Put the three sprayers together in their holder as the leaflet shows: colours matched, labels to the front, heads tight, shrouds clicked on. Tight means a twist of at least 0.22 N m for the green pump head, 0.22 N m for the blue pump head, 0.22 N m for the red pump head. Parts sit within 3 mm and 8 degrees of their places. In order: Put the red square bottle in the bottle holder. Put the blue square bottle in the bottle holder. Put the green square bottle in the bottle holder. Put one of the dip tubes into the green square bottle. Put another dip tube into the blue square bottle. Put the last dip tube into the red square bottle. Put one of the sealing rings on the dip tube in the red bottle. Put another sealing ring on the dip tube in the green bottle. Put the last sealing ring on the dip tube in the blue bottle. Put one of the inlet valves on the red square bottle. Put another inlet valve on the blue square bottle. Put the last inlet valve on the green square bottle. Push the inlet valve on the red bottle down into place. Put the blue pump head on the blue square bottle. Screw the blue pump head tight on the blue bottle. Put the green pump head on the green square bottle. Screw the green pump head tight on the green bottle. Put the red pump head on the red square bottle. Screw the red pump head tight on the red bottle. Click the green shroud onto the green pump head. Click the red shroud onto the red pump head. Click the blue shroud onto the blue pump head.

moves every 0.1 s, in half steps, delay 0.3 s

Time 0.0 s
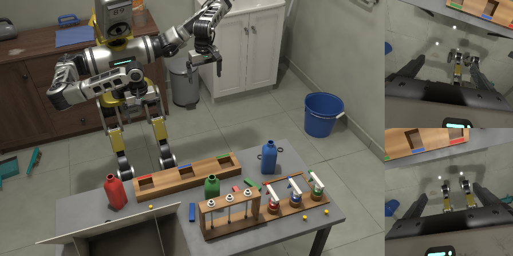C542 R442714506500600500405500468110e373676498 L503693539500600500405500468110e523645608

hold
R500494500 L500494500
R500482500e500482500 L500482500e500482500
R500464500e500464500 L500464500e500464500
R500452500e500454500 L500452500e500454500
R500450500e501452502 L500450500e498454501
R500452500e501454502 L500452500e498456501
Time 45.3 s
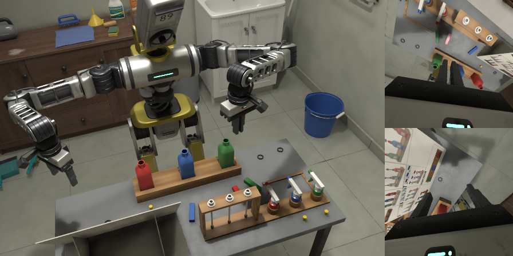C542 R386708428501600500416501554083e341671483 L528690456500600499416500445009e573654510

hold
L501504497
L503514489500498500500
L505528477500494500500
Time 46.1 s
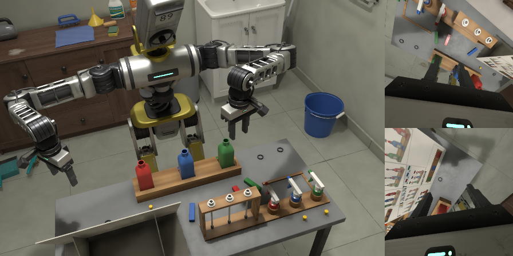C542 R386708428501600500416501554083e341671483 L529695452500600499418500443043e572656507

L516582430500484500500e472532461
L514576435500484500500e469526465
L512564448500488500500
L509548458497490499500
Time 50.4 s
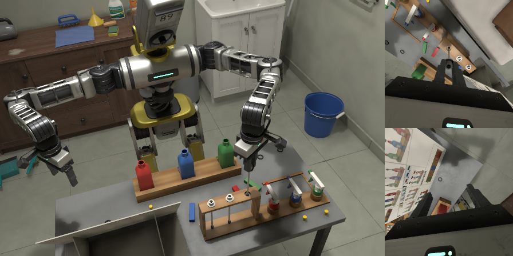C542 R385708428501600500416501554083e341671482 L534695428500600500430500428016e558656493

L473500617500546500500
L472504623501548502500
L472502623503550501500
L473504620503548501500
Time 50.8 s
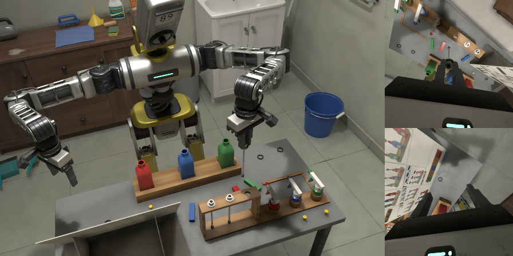C542 R386708428501600500416501554083e341671482 L531690446500600499415500448016e568653505

L474504615503546501500
L476504609503544501500e528502551
L479504591501536502500
L482504571501528502500
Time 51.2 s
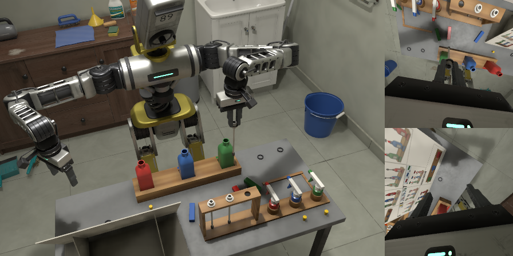C542 R386708428501600500416501554083e341671482 L525691471500600499402500481016e577656517

L488504548503520501500
L492502527502512499500
L496504514
hold
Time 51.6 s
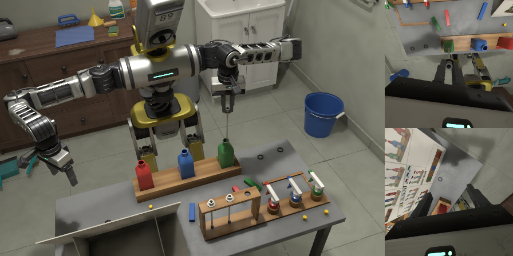C542 R386708428501600500416501554083e341671483 L522691487500600499400500502016e581656524

L500504500501500502500
hold
hold
hold
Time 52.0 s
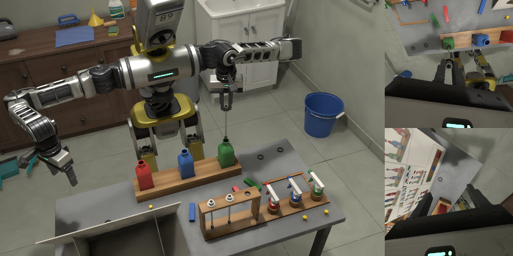C542 R386708428501600500416501554083e341671483 L521692489500600500400500505016e581656524

hold
L500516500
L501534497
L501554497
L500570500
L500584500
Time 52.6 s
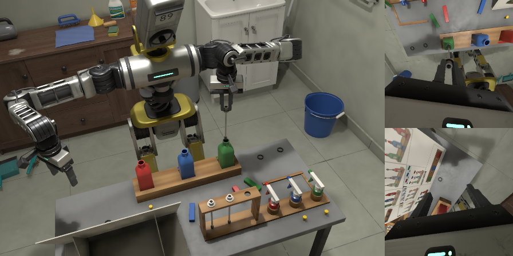C542 R386708428501600500416501554083e341671483 L521694488500600500400500504016e581658524

L500590500
L498590501e504534503
L499584503
L501566502
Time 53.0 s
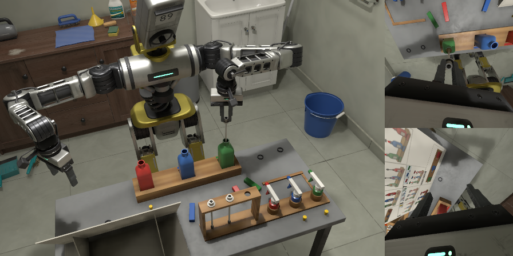C542 R386708428501600500416501554083e341671483 L521710488500600500400500505016e583666525

L500548500
L500532500
L500522500
L500510500
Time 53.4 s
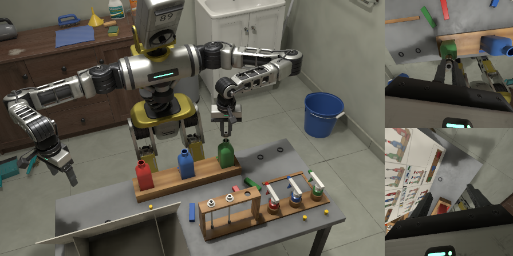C542 R386708428501600500416501554083e341671483 L521728488500600500400500505016e583672525

hold
hold
L500500500500500500526
hold
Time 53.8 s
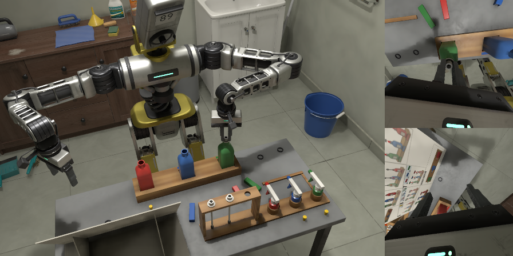C542 R386708428501600500416501554083e341671483 L521730488500600500400500505016e583673525

hold
hold
L500492500
L499476498
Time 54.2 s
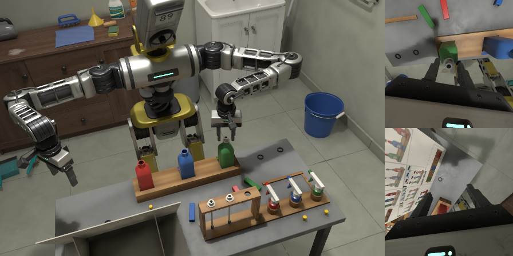C542 R386708428501600500416501554083e341671483 L521730488500600500400500505042e583673525

L499470478500496500500
L499480444500488500500
L498492414500480500500
L498498394500476500500e470496437
L499500386500476500500e463492433
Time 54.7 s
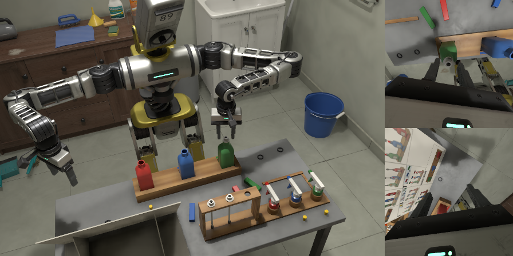C542 R386708428501600500416501554083e341671483 L521726483500600500400500501042e582672522

L498500385500474500500
L497500383499474498500
L497502383499474498500
L497502387497476499500
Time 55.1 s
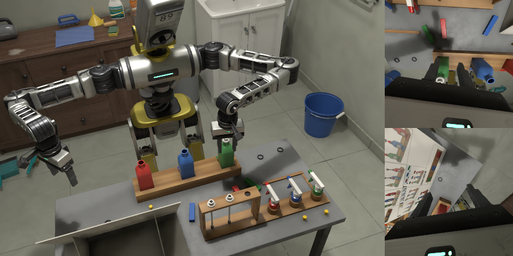C542 R386708428500600500416501554083e341672482 L521725463500600501401500485042e574671508

L498502392498476501500
L498500405498478501500
L499500423499482498500e447494461
L500500445499488498500
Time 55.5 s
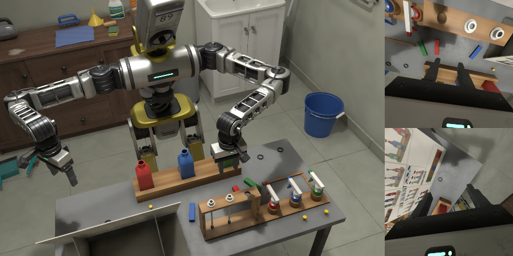C542 R386708428500600500416501554083e341672482 L520726438500600501406500467042e562672494

L500500463497494499500
L500502479497496499500
L500500488
hold
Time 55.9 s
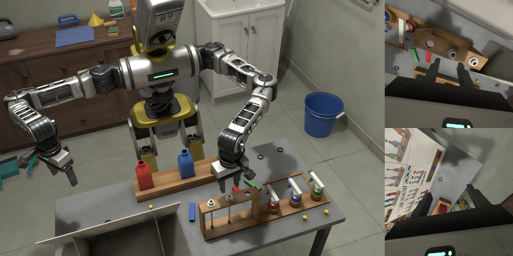C542 R386708428501600500416501554083e341671482 L519726423500600501410500456042e552671487

L501500497
hold
hold
hold
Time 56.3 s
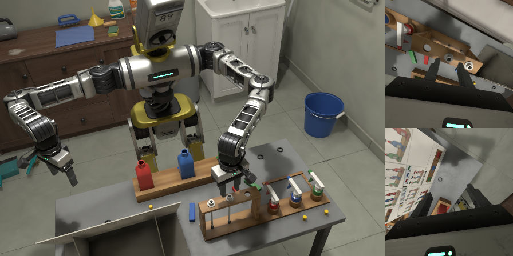C542 R386708428501600500416501554083e341671482 L519726421500600500411500455042e551671486

L502510499500500500497
L502522499500500500488
L502530499
L500532500500500500492
L500526500
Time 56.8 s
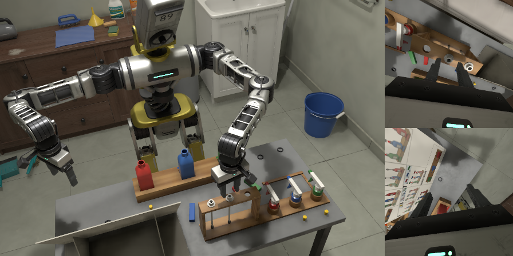C542 R386708428501600500416501554083e341671482 L520729421500600500411500455030e551672486

L500518500
hold
hold
L500500500
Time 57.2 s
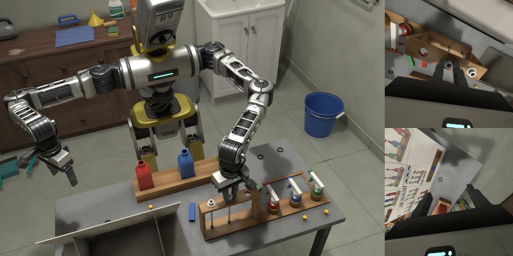C542 R386708428501600500416501554083e341671482 L520733421500600500411500454022e550675486

hold
L500500500500500500497
L500500500500500500496
hold
L500500500500500500497
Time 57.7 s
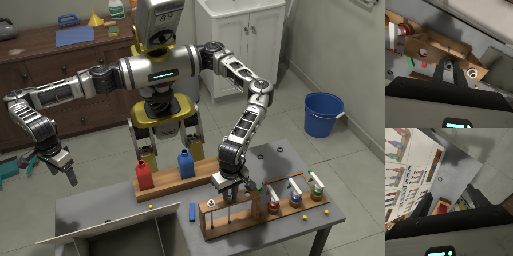C542 R386708428501600500416501554083e341671482 L520734421500600500411500455019e551675486

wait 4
L500482500
L500462500
L500440500
L500426500e496458497
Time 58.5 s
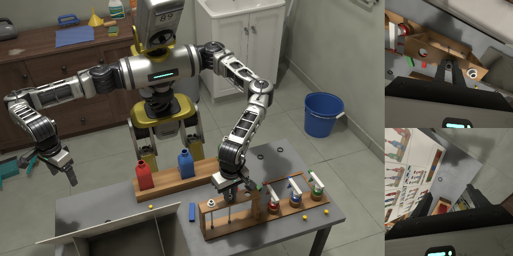C542 R386708428501600500416501554083e341671482 L520731421500600500411500455016e551675486

L500416500
L500414500
L498414501
L498414501
